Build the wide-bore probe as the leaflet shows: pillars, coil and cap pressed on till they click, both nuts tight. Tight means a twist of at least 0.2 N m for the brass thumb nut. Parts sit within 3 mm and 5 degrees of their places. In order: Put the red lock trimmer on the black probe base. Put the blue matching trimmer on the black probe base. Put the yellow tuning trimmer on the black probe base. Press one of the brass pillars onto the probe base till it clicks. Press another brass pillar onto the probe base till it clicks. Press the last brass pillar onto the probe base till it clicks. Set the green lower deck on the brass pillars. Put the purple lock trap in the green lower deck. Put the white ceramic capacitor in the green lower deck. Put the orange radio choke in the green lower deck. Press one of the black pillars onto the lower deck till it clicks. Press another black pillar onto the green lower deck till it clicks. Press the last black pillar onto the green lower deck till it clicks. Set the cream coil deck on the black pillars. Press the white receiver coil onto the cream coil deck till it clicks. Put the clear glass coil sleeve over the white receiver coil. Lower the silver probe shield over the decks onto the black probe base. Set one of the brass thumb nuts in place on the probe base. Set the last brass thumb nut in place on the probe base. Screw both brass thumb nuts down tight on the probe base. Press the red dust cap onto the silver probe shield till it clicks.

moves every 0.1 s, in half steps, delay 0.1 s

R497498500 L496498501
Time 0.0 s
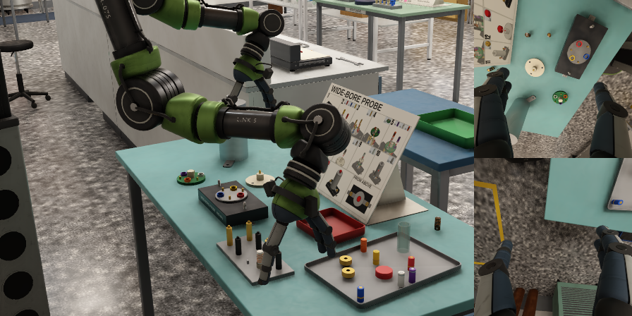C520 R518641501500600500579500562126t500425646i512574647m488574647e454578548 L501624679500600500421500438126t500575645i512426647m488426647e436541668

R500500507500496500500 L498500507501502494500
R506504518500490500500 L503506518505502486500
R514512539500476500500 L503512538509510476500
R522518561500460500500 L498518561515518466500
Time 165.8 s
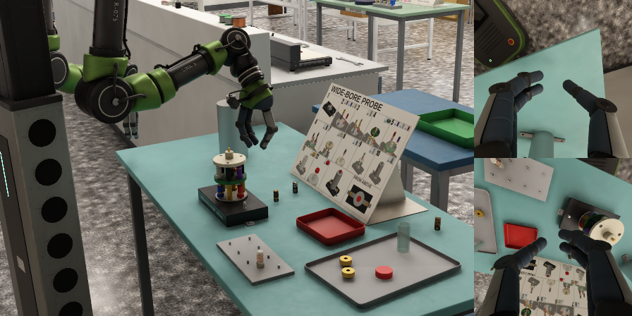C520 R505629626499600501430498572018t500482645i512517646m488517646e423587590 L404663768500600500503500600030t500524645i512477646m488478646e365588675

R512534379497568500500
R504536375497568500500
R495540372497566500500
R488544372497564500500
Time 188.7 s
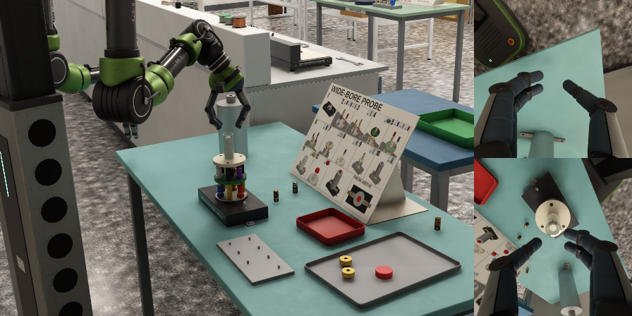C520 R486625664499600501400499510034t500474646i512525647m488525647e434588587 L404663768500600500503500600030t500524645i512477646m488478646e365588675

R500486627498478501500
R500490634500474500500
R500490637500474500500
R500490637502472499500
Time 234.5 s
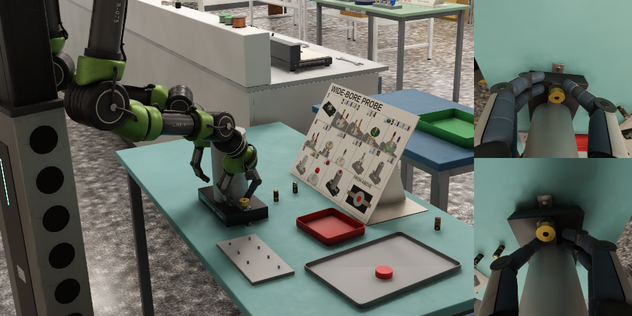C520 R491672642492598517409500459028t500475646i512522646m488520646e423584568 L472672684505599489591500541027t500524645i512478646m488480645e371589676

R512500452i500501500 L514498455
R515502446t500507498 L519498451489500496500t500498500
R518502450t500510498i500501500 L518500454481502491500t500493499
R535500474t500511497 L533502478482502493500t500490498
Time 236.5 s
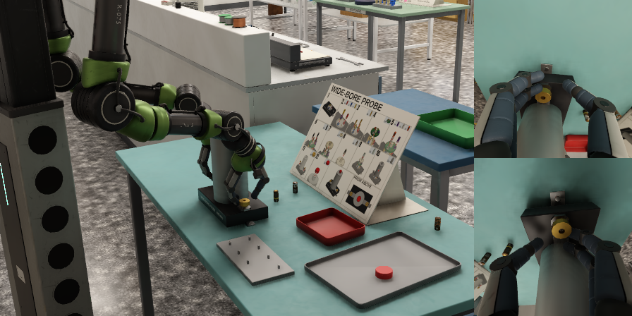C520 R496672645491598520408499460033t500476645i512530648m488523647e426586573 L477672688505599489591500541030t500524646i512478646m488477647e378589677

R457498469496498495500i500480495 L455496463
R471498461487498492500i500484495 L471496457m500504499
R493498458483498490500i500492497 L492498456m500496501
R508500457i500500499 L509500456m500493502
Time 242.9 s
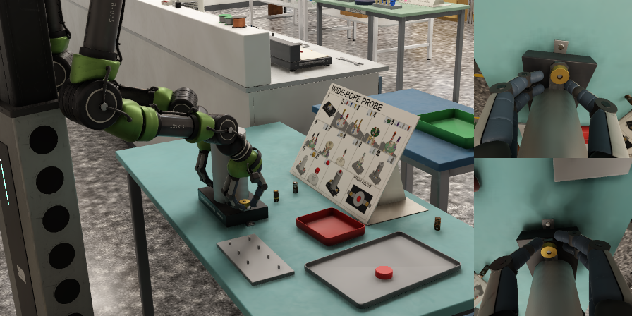C520 R495672633495599512409500459024t500476645i512512643m488523646e420584569 L477672675508598483591500541030t500525645i512477647m488478646e374589676

R540498530t500499500 L539498529505500504500t500499500
R515500541 L517498537515500506500t500501500
R492500543 L495498541518502507500
R484498549504500499500 L485500546i500511498
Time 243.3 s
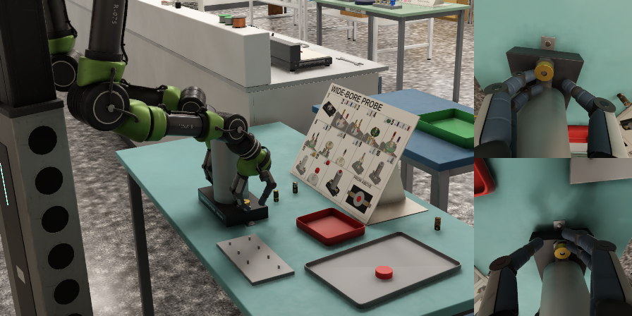C520 R500672636495599511409500459033t500476645i512522646m488530647e423585573 L482672678506599486591500542035t500523645i512466648m488477647e380589676

R484498552512502503500m500490499 L479500553506502501500i500515497
R480498547518502507500m500486498 L477500549i500517497
R465498526518502507500m500485497 L459500533i500516496
R452498506i500493499m500488497 L450500502i500504499m500512498
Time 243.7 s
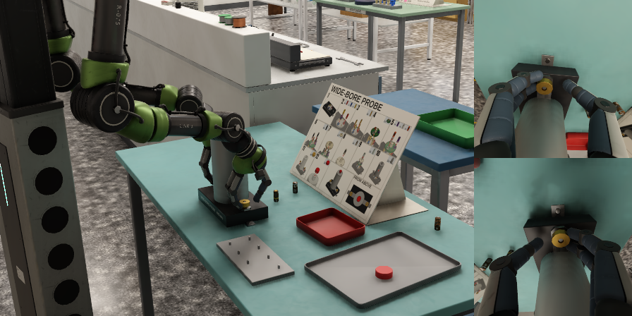C520 R497672642493598517409500458035t500476645i512531648m488525647e426586572 L478672685505599489591500541034t500524645i512479646m488468648e378589676

R460500480495500496500i500490498m500498499 L461500477i500497501m500511498
R481500464484500492500i500495499m500503501 L484500462m500504499
R503498458i500499500m500505502 L507498455i500496501m500499500
R514500455t500501500m500504501 L514500455498500501500
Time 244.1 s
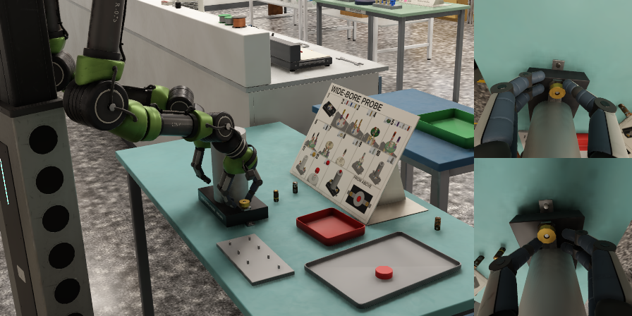C520 R492672641495599514409501458030t500474646i512522646m488520646e423584568 L473672682505599489591499541029t500524645i512479646m488479646e372589676

R518502450 L517500453489500496500t500498500
R518502454497502500500t500506499 L518500457482500493500
R535498477 L532500479482500493500t500494499
R549498506t500501500 L548498507492500496500
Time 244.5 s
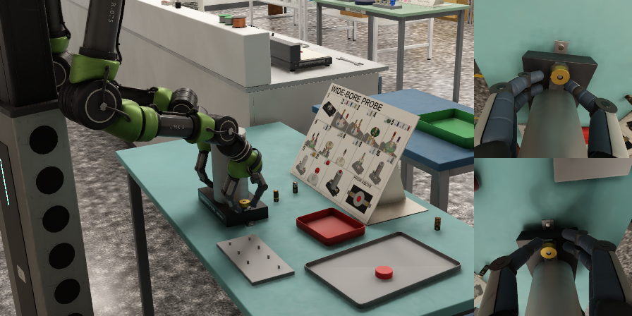C520 R495673633495599512409501459030t500476645i512522647m488523647e420584569 L477672675508598484591500541031t500525646i512477646m488477646e374589677

R539498529 L539498529504500502500t500499500
R514500539 L517498537515500506500
R492500543 L497500542518500507500t500501500
R484498549503500500500m500496500 L483500547i500510498
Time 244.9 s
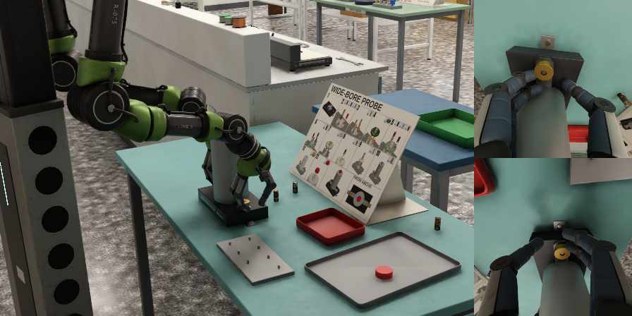C520 R500673635495599511409500458032t500476645i512522647m488529647e423585573 L482672678506599486591500542035t500524645i512466648m488477646e380589676

R484496552512502503500m500490499 L479498553506502501500i500515498
R480498547519502506500m500486498 L477500549i500517497m500501500
R464498529520502507500m500485497 L461500531i500516497
R452498506510502503500m500489497 L450500502i500504499m500513498
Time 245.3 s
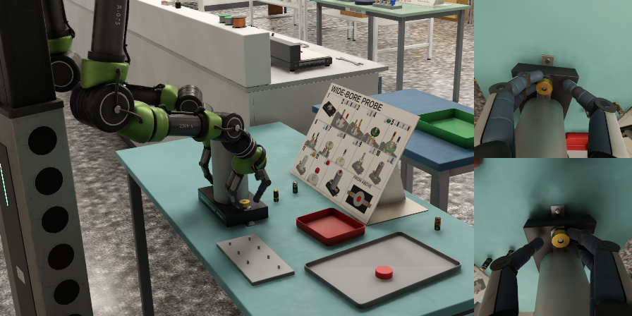C520 R497673642493598517409501458034t500476645i512531648m488524647e426586572 L478672685505599489591500541034t500524645i512479646m488468648e379589676

R462500479496500498500i500490498m500499500 L461500477i500497500m500512497
R483500463484500492500i500496499m500504501 L483500460i500495501m500504499
R503498458485500494500i500499500 L505498454i500496501m500499500
R514500455 L514500455499500498500
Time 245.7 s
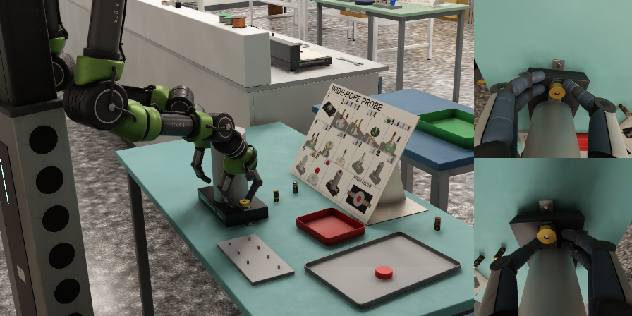C520 R492672641495599515409501458030t500474646i512522646m488521646e423584568 L473672682505599489591500541028t500524645i512479646m488480646e372589676

R516502451i500501500 L518500454489500496500
R518502454497502500500t500505499 L518500457482500493500t500494499
R535498477t500505499 L532500479482500493500t500493499
R549498506t500501500 L548498507490500497500
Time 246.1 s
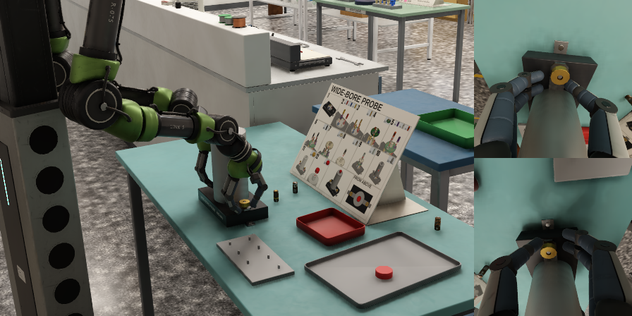C520 R495673633495599512409501459030t500476646i512523646m488522647e420584569 L477672675508598484591500541031t500525645i512478646m488478646e374589677

R539498529 L539498529504500502500t500499500
R516500538 L517498537515500506500t500501500
R494498542 L497500542518500507500
R484498549504500499500 L483502547i500510498
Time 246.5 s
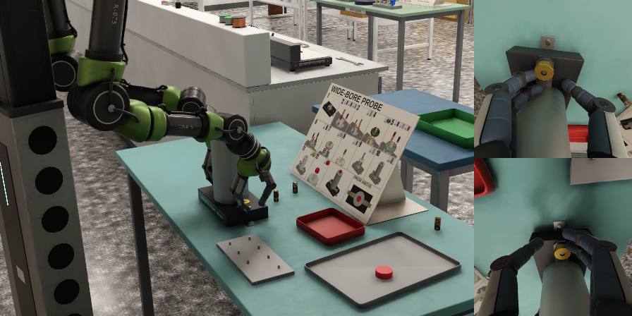C520 R500673635495599511409500458032t500476646i512523646m488529647e423585573 L482672678506599485591500542034t500523645i512467648m488478646e380589676

R482498553512502503500m500491498 L481500551i500515497
R484498549518502507500m500486498 L481500551i500517497
R490498540519502509500m500485497 L485500544i500516497
Ri500493499m500489498 L495498526i500505499m500512498
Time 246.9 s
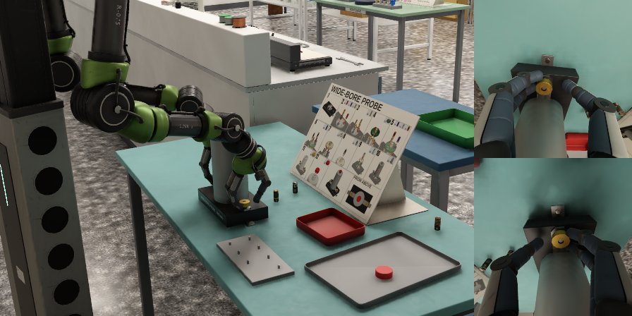C520 R497673642493598516409500458035t500476646i512532648m488525647e426586572 L478672685505599489591500542034t500524645i512479646m488467648e379589677

Ri500488498m500498499 Li500498500m500514497
Ri500486498m500503501 Li500495501m500514497
Ri500484497m500505501 Lm500514497
Ri500482497 Lm500513497
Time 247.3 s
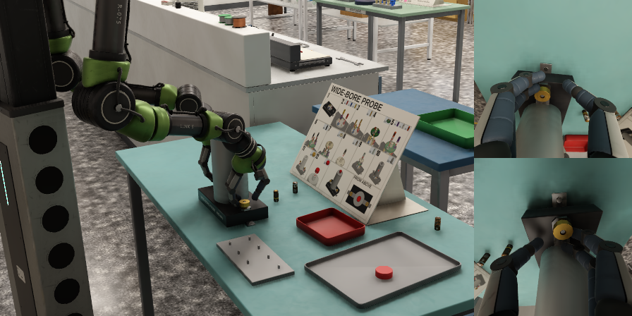C520 R496673645491598519409500458033t500476646i512533648m488520646e426586573 L478672688505599489591500541031t500524645i512479646m488472647e378589677

R500496500499500498500i500480496 L501498492m500513497
R495496496494500495500i500479495 L498498484m500513497
R493496488490496493500i500479495 L494498475499494498500m500513496
R495496479488492491500i500479494 L495498469499484498500m500512497
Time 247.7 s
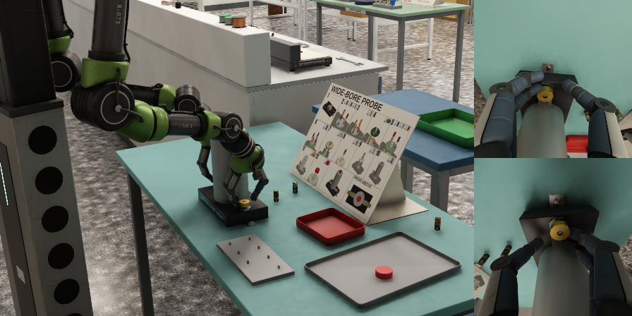C520 R495673644492598518409500459032t500476646i512528648m488523646e426586572 L476672687504599490591500541030t500524645i512478646m488477647e377589677

R500496473490486493500i500480494 L500496470500472497500
R507496472494480495500 L505496474500462497500
R510496480498482497500i500484494 L509496481500456497500
R510496490 L509498488500452500500m500508498
